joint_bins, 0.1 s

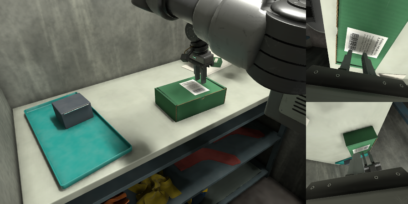R joints 85 38 -89 71 -66 42 38, 586 -196 174, -15 73 -66, -99 -10 12, 0. L joints 99 3 -110 88 -63 10 84, 523 0 119, 0 -14 -99, 100 -3 0, 28. Torso joints 789. Base. Camera -79 560 523, 74 -40 -54, -50 -86 -4

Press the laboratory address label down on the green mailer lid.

128 128 129 129 128 127 129 0 127 126 123 127 133 127 129 65 128 128 128 128
